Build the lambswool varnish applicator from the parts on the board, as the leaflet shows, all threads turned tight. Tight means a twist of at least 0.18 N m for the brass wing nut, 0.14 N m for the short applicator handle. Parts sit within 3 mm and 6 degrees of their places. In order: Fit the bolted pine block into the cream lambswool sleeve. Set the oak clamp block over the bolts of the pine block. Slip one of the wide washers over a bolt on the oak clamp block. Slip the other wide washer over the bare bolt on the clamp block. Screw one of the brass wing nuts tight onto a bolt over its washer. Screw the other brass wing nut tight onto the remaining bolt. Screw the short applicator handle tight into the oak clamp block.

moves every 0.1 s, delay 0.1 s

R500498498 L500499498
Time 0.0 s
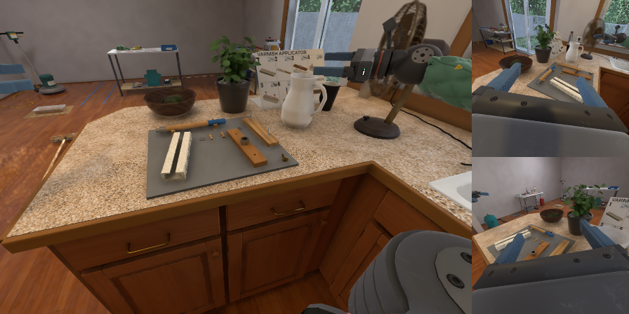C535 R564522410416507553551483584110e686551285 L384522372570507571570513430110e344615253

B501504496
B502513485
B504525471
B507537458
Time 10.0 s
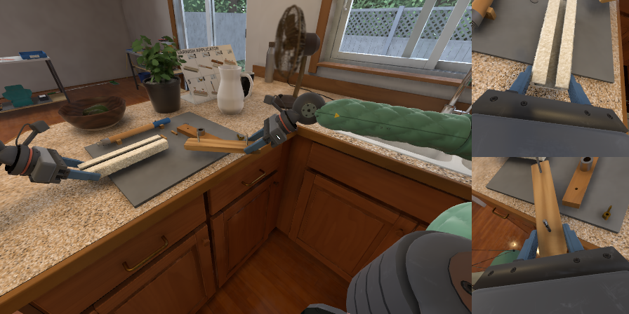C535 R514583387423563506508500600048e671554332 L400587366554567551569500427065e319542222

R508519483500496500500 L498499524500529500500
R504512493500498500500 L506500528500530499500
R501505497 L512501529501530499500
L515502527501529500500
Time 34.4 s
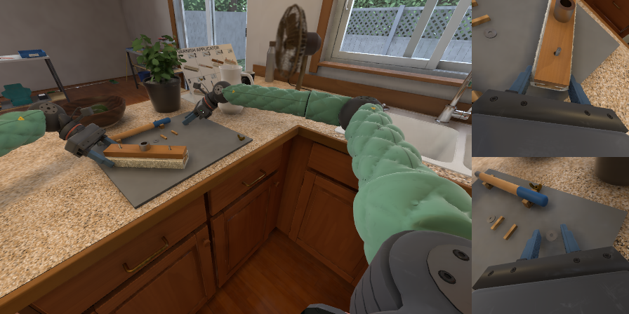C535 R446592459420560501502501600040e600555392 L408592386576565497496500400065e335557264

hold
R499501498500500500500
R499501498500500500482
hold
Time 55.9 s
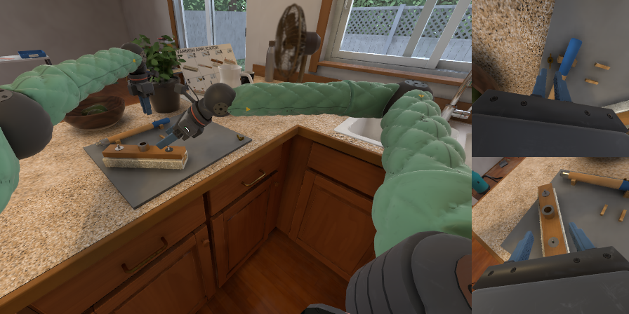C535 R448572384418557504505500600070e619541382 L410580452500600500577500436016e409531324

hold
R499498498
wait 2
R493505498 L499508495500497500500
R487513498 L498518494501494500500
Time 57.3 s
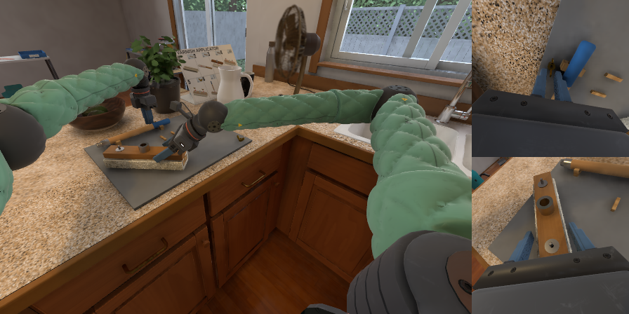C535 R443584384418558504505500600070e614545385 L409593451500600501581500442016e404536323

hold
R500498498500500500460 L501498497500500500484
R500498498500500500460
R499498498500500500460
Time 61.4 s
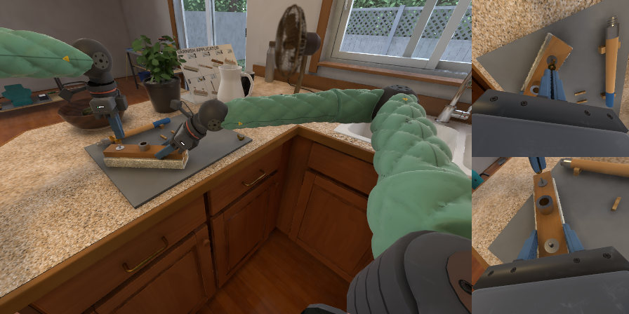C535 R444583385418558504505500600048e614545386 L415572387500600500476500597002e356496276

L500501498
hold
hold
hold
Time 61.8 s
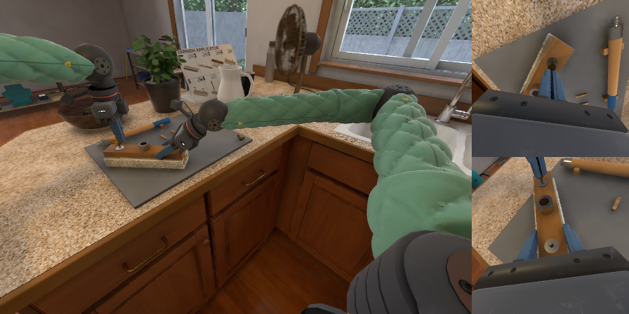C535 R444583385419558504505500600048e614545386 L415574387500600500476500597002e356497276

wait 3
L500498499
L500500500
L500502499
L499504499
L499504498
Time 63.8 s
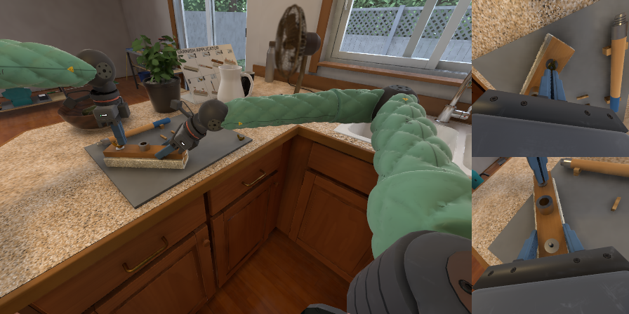C535 R444583385419558504505500600048e614545386 L415577387500600500480500598002e356498277

L500499495500529500500
L499499495500530500500
L499499495500530500500
L499499495500529500500
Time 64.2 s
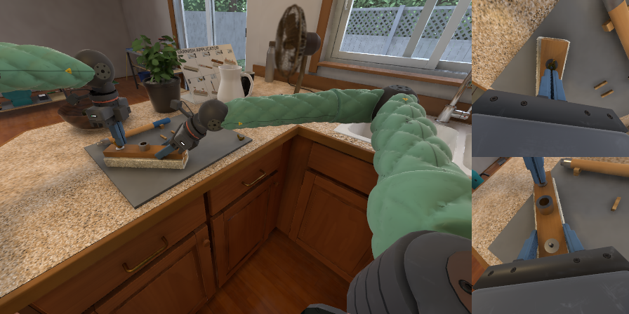C535 R444583385418558504505500600048e614545386 L415577386500600500522500597002e353502276

L499499495500529500500
L499499496500528500540
L499499497500517500540
L500499498500505500540
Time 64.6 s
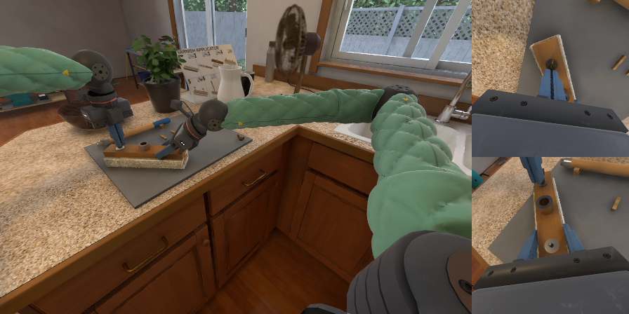C535 R444583385419558504505500600048e614545386 L414577385500600500559500580008e351506275

L500499498500500500525
hold
hold
L499498499
L495497503e503504506
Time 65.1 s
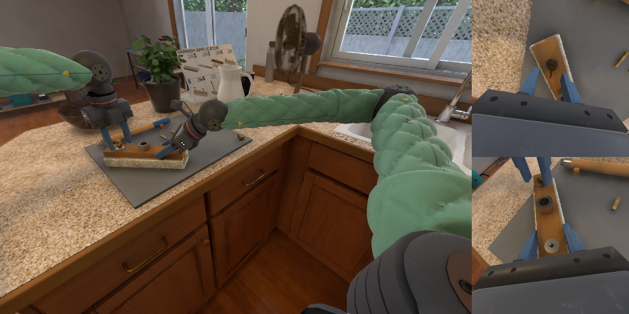C535 R444583385418558504505500600048e614545386 L414577384500600500561500580042e351507275

L491497506e504504507
L493498504e503504506
hold
hold
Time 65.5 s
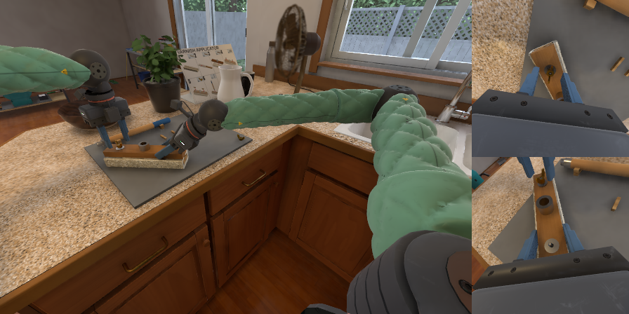C535 R444583385419558504505500600048e614545386 L412577386500600500560500580044e351506276

hold
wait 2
R500501498 L497498509
R500504498 L494498519
L496499524501497500500
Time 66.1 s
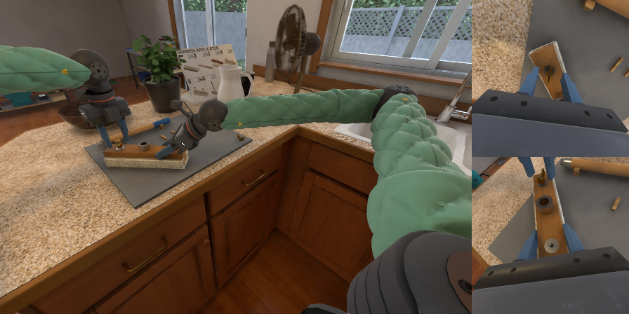C535 R444583385418558504505500600048e614545386 L411577388500600500560500580044e352507277

L502500523501495500500
L512499515500494500500
L522499505500493500500
L526498492501493500500
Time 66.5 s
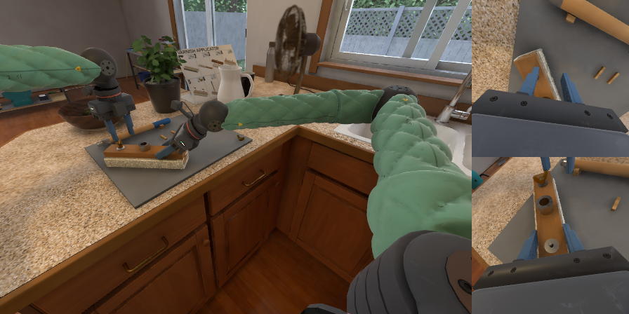C535 R444584385418557504505500600048e614546386 L412577398500600500555500583044e357508284

L523498481501493500500
L512498476500493499500
L498499476500493499500
L483499481500493500500
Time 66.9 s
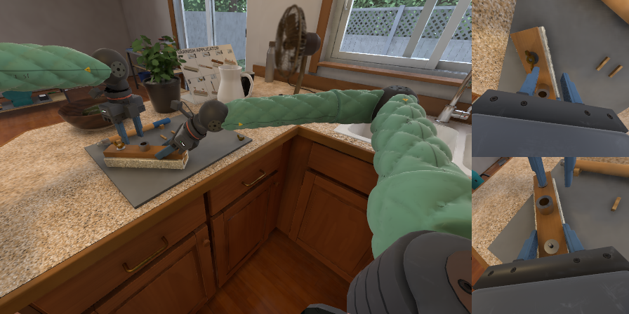C535 R443584385418557504504500600048e614546386 L421577391500600501545499589043e355505281

L474499489500493500500
L470499502500492500500e496505498
L471499513499493500500e502506506
L482498521499493500500e509507515
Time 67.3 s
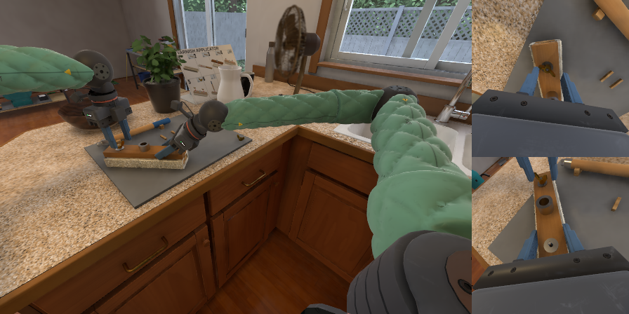C535 R443584385418557503504500600048e614546386 L412577388500600501536499593044e352505277

L496499523500493500500
L511499519501493500500
L521498512501493500500
L526498500501494500500
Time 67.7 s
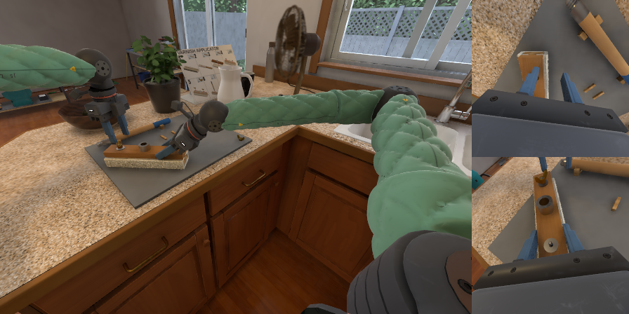C535 R444584385418557504504500600048e614546386 L409578397500600500526500597044e357506282

L525498489501494500500
L517498480500493500500
L505498476500493500500
L490499478500493500500
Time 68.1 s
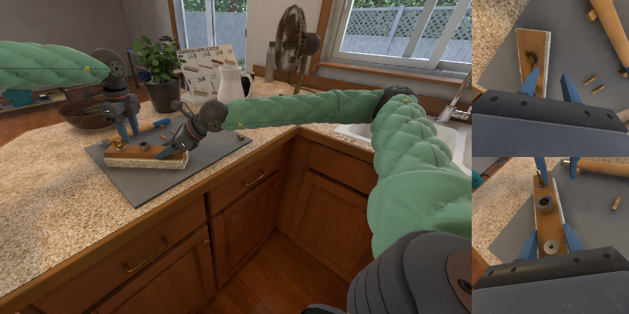C535 R443584385418557504505500600048e614546386 L419578394500600501517500599043e359504283

L477499483500493500500
L469499493500493500500
L468499504500493500500
L476499514499493500500
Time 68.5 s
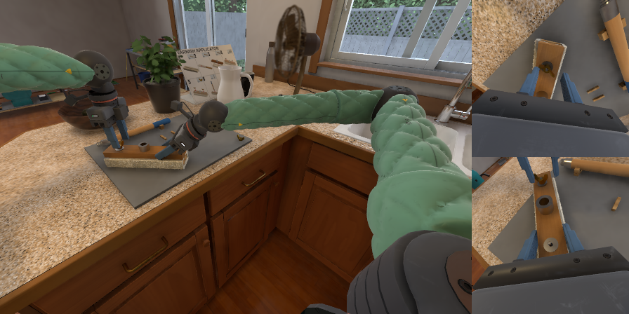C535 R443584385418557504504500600048e614546386 L411577388500600501506499600044e353503276

L488499520500493500500
L505499521500493500500e518503522
L516498518500493500500e521502524
L525498508501493500500
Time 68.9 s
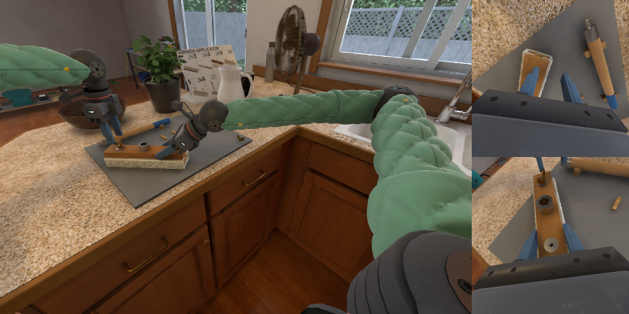C535 R444584385418557504504500600048e615546386 L406578396500600500495500600044e356504280

L527498497501493500500
L522498486501493500500
L512498478500493500500
L496499475500493500500
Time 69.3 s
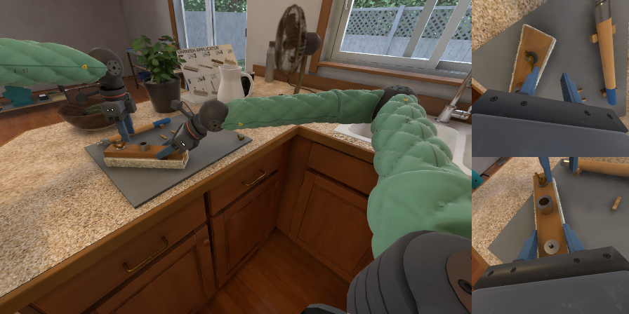C535 R444583385418557504505500600048e614546386 L416577395499600501484499599043e359500282

L483499477500493500500
L472499485500493499500
L468499495500493499500
L473499507499493500500
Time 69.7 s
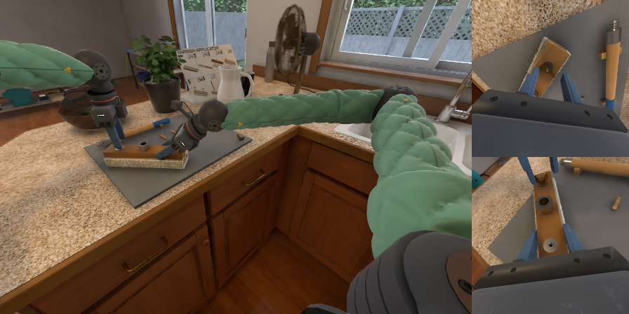C535 R443583385418557504504500600048e614546386 L410577388500600501475499597044e354499276

L483498516500493501500
L498499522500493501500
L510499522500493500500
L522499514500494500500
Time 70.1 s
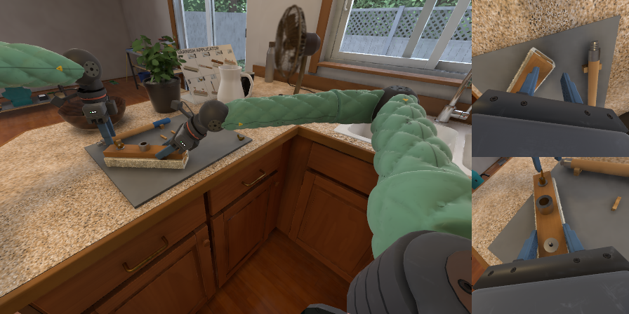C535 R444584385418557504504500600048e615546386 L403577394500600500464500593044e355501278

L528499505501494500500
L525499493501493500500e510496509
L517499482500493500500e503494500
L502498475500493500500
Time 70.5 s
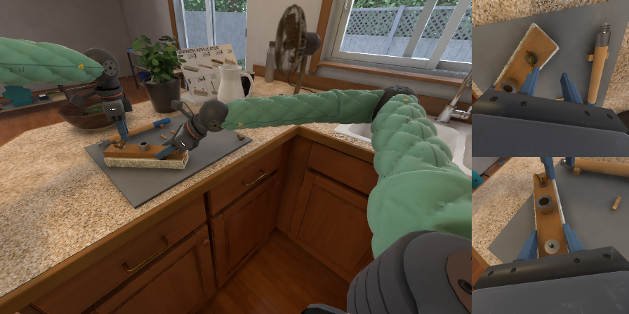C535 R444584385418557504505500600048e614546386 L413578397499600500456500590043e361499283

L489498473500493500500
L478498479500493499500
R499503499 L475499487500493499500
L493499494
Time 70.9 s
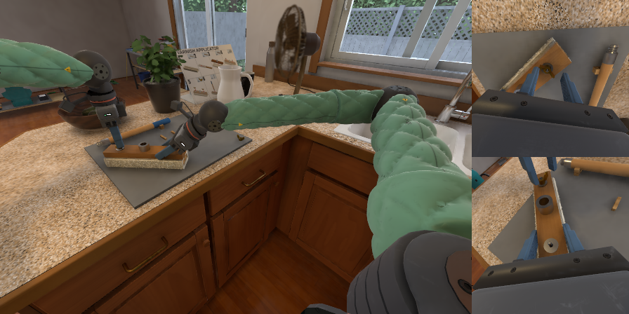C535 R443584385418557504504500600048e614546386 L410578388500600501446499584044e355496275

L514499498
R500500499 L517499499
R500498499
hold
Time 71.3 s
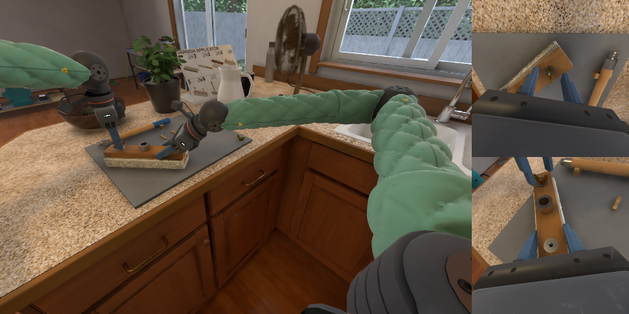C535 R444584385418557504504500600048e614546386 L412578387500600500443500582044e356496275

hold
hold
hold
hold
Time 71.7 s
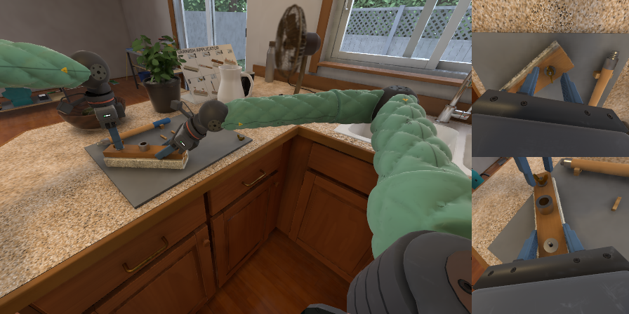C535 R444584385418558504504500600048e614546386 L411578386500600500443500582044e356496275

hold
hold
R500498499
R501498499
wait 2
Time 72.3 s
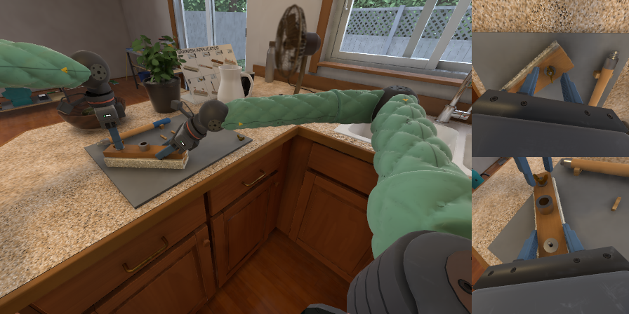C535 R444584385418558503504500600048e614546386 L412578386500600500443500582044e356496275

hold
L500502498500500500467
L499505498
L499504498
L499501498500503500500
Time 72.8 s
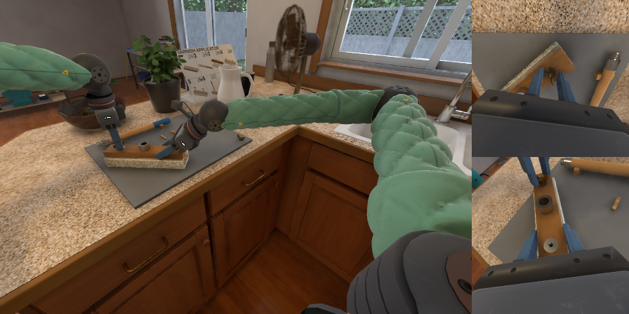C535 R444584385418558503504500600048e614546386 L411580386500600500443500582017e356496275

L500499498500521500500
L500499498500540500500
L500499499500549500497
L500499498500552500506e496520507
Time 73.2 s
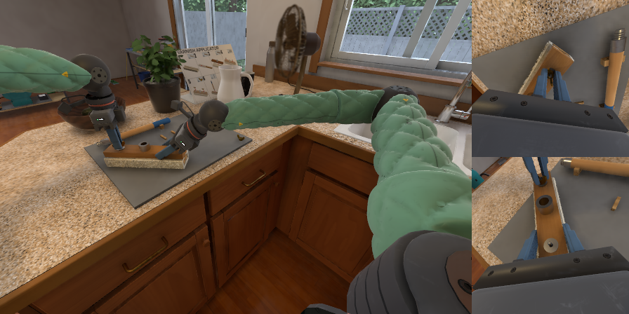C535 R444584385418558503504500600048e614546386 L411580386500600500480500598013e354500275

L500499498500550500500
L500499498500550500500
L500499498500551500500
L500499498500551500500e497519507
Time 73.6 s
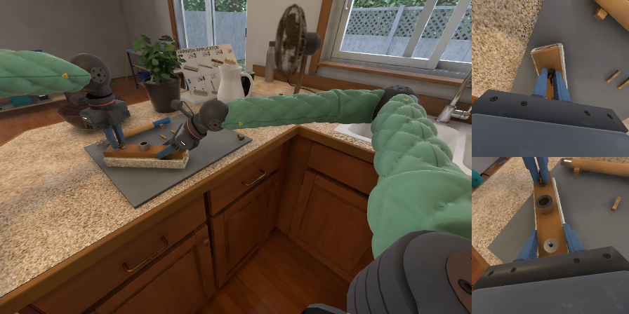C535 R444583385418558503504500600048e615546386 L411579386500600500561500579013e350508275

L500499498500551500500
L500499498500552500500
L500499498499552500500
L499499498499552500500e500516507
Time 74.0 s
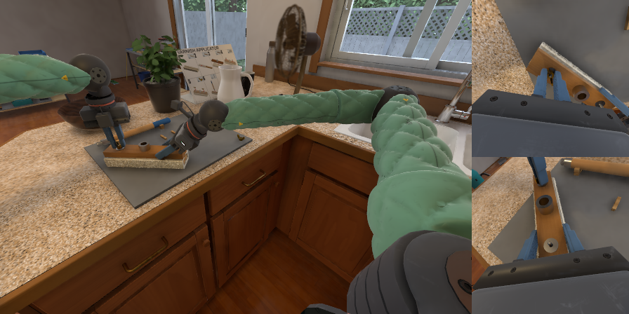C535 R444584385418558503504500600048e615546386 L412580386500600501597500524014e349512276

L499499498500552500500
L499499498500551500500
L499499498500551500500
L499499498500552500500e501513507
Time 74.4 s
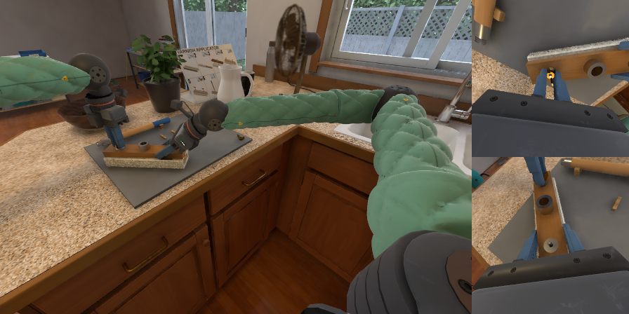C535 R444583385418558503504500600048e614546386 L412579386501600500587499450014e347518276

L499499498500552500500
L499499498500552500500
L499499498500552500500
L499499498500551501500e502512507
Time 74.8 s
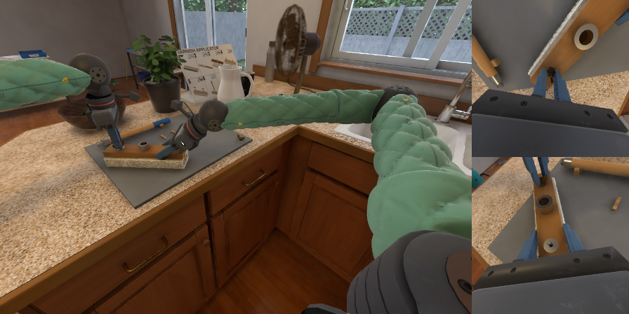C535 R444584385418558503504500600048e614546386 L412579386501600500528499404014e346522277

L499499498500542501500
L499499498500533500500
L499499498499529500500
L499499498500527500500
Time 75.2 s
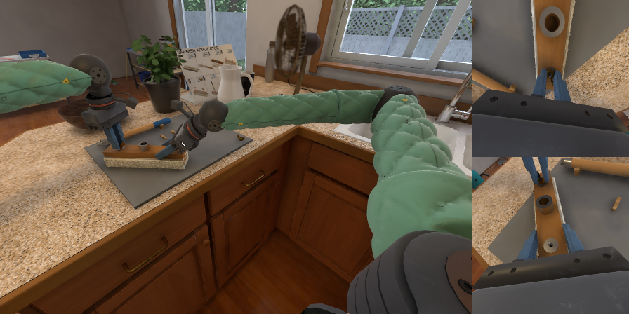C535 R444584385418558503504500600048e614546386 L412580386500600499466499406015e346526278

L499499498500520500500
L499499498500514500500
L499499498500511500500e504502506
L499499498500510500500
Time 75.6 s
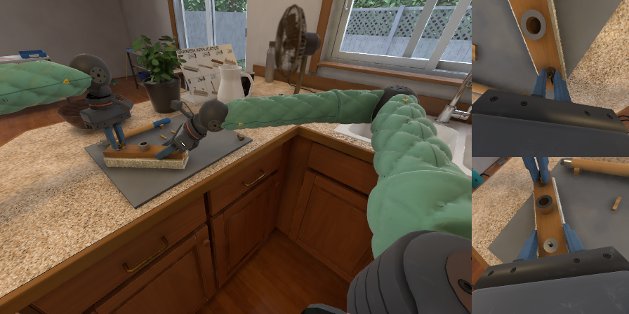C535 R444584385418558503504500600048e614546386 L412580386500600500446500416015e346527278

L499499498500510501500
L499499498500510501500
L499499498500510500500
L499499498500510500500
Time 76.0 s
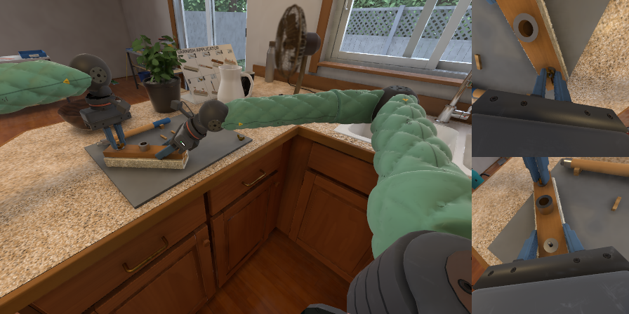C535 R444584385418558504504500600048e614546386 L411580386500600500437500422016e346527278

L499499498500510500500
L500499498500511500500
R500499498 L500498498500498500490
hold
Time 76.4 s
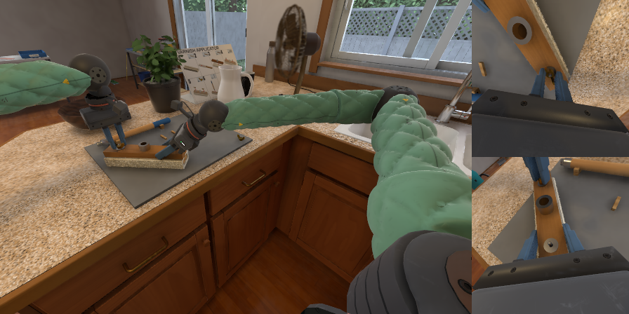C535 R444584385418558504505500600048e615546386 L411580386500600500430500429019e346528278

L500498498500499500491
hold
hold
R500498498500500500516 L500499498500502500524
hold
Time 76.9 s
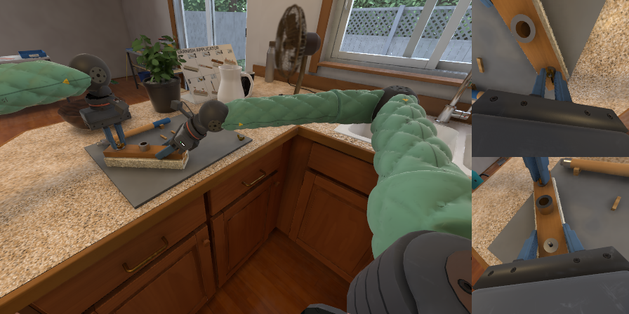C535 R444584385418558504505500600048e614546386 L411580386500600500434500425027e346527278

hold
hold
hold
R499499499
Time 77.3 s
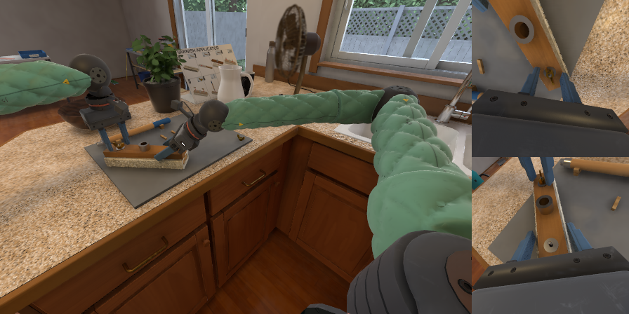C535 R444583385418558504505500600064e615546386 L411580386500600500433500426041e346527278

R499495499 L500495498499499499500
R500481498 L501487497496495495500
R502466500500501498500 L503482497492490489529
R509454505500505492500e497477500 L506487496487484481500
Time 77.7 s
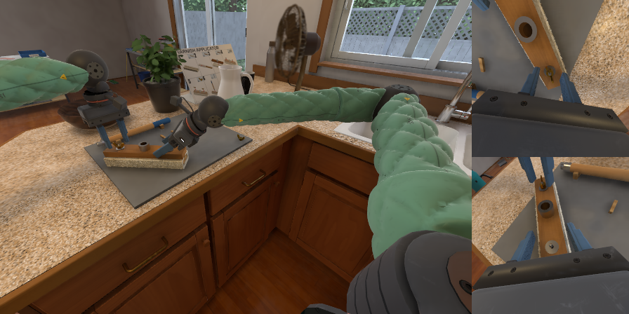C535 R444578385419558504505500600064e615545385 L412576386505600496437500423041e346527278

R521456512499509487472e499473498 L508494496485480475500e499531505
R537473522498511483500e509481493 L508497496485478471500e494536500
R551491531496513481500e515490490 L509495498487477469500
R558501535495514480500e519495489 L510495500490477468500
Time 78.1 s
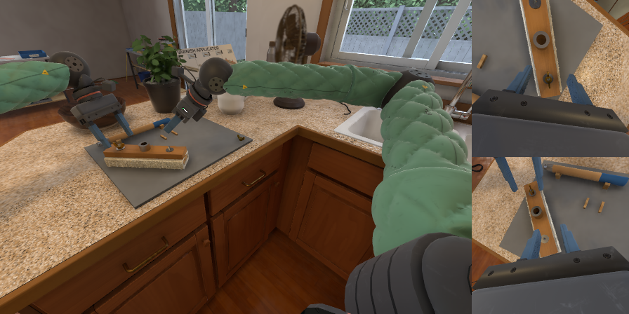C535 R456565393433573513519500598036e617535384 L415574385545588483463501407070e344537278

R559502535495514481500e516497490 L509494501493479470500
R558501533494513481500e513498492 L506495501496484476500
R559502533493513481500e508498494 L503496500498488483500
R559503533492514481500e505498496 L502497499499494491500
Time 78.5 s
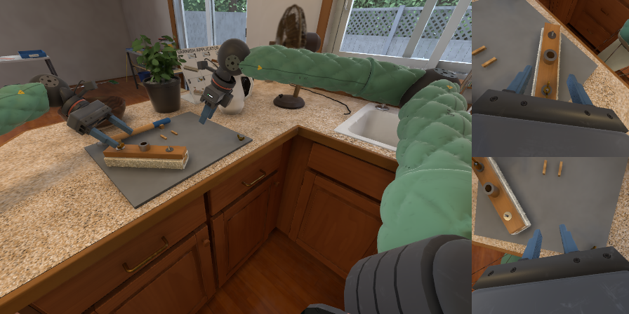C535 R481565408459590516538501592036e626533378 L419572386579561493491501400070e338554270

R555508530491514481500 L501498499500498497500
R552521527489515480500
R541532520488514482500
R525533512491511486500 L499499498
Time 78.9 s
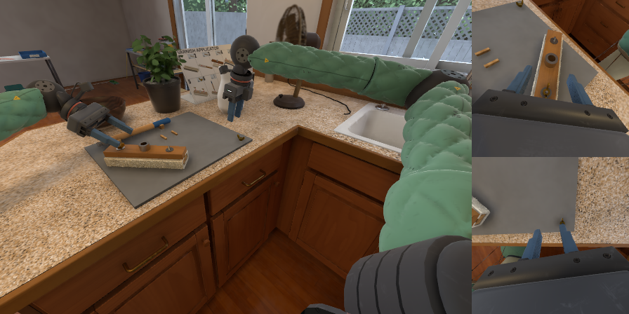C535 R504572421488599507557501582036e629534376 L419572386582557496495501400070e336557268

R512526504494508490500
R504513500
hold
hold
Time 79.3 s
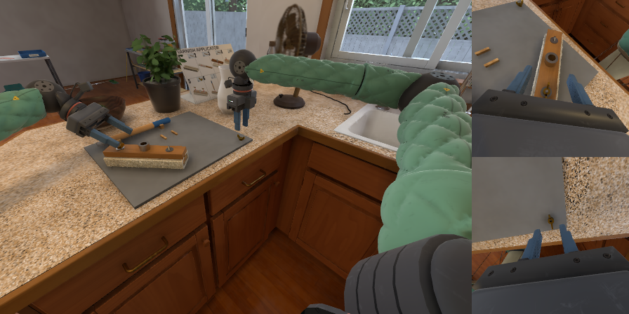C535 R509581423500600500564500577036e627535377 L419572386582557496495501400070e337557268

hold
R500499499
hold
hold
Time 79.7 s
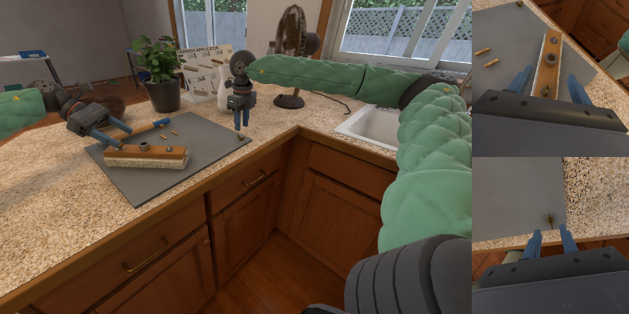C535 R509581423500600500564500577036e627535377 L419572386582557496495501400070e336557268

hold
R499507499500499500500e493497504 L506506498
R498516501e493502505 L511513498
R499519501500499499500e492505506 L511518499499500500500
R499520500 L507519499
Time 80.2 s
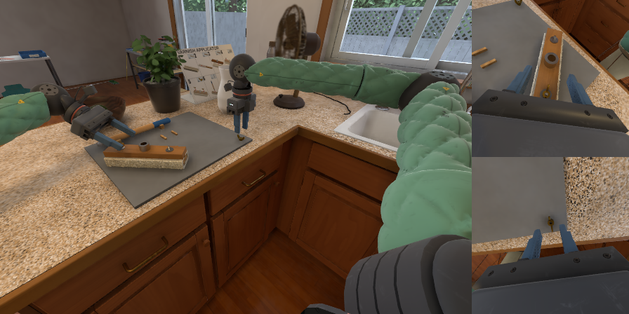C535 R509586424500600500563500577036e627536378 L422576386582557496494501400070e337560269

R499516499 L503517499
R500512498 L500513498
R500506498 L500506498
hold
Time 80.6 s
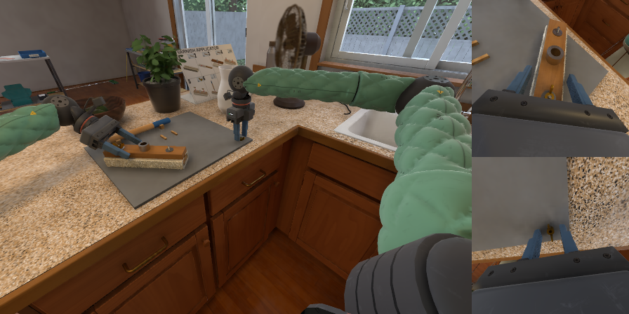C535 R508593424501600500563500578036e626538378 L423583386582557496495500400070e337563268

hold
R500498499500499500464 L500498498500500500460
L500499498500500500460
L499499499500500500460
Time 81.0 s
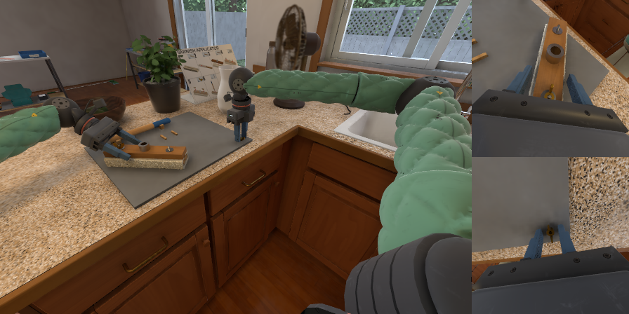C535 R508594424500600500562500578014e626538378 L423584386582557496495500400067e337563268

L499498499500500500460
L500498499500500500460
L500498498500500500490
L500498498500500500490
L500498498500500500490
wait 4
R496489496500494500500
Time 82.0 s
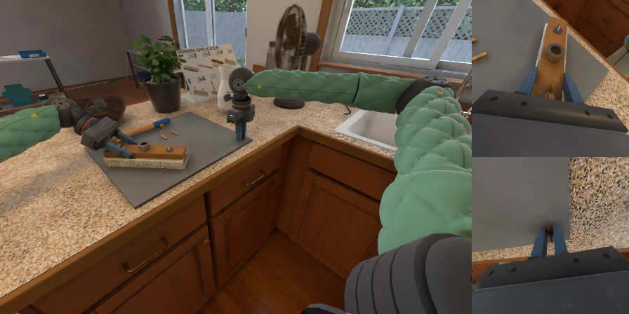C535 R509594424500600500562500578014e627538378 L423584386582557496495500400048e337563268

R491480493500486500500
R483480487501473500500
R477486483500462500500e481492511
R474488481500457500500e476493513
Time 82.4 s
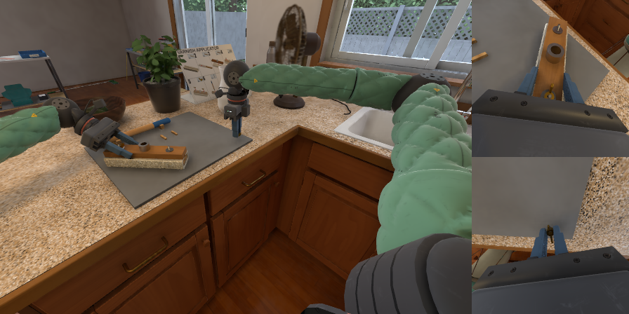C535 R503588420500600500536500593014e624536379 L423584386582557496495500400048e337563268

R472487480500455500500e475492513
R472488479500453500500
R472487479499454500500
R473487479499454500500
